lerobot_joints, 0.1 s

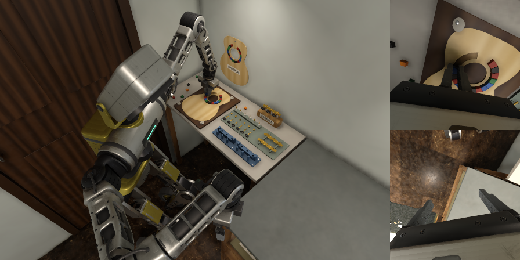R joints 106 45 -90 103 -76 99 -121, 428 -183 221, 0 0 -100, 0 100 0, 110. L joints -22 133 -62 109 -15 21 9, 142 575 20, -10 4 -99, 92 -39 -11, 13. Torso joints 355. Base. Camera 476 -446 950, -26 60 -76, 95 31 -8
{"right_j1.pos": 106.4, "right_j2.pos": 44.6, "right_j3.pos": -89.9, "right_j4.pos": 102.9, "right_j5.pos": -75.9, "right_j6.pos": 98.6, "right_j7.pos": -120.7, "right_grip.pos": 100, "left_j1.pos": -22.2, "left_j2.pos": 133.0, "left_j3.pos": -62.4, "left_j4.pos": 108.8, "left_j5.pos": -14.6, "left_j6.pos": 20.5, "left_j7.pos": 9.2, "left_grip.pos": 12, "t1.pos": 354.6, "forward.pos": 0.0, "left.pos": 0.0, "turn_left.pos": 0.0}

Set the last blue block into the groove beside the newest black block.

{"right_j1.pos": 106.4, "right_j2.pos": 44.6, "right_j3.pos": -90.0, "right_j4.pos": 102.8, "right_j5.pos": -75.9, "right_j6.pos": 98.6, "right_j7.pos": -120.6, "right_grip.pos": 100, "left_j1.pos": -19.2, "left_j2.pos": 131.6, "left_j3.pos": -63.8, "left_j4.pos": 108.5, "left_j5.pos": -14.5, "left_j6.pos": 20.7, "left_j7.pos": 7.8, "left_grip.pos": 0, "t1.pos": 354.4, "forward.pos": 0.0, "left.pos": 0.0, "turn_left.pos": 0.0}
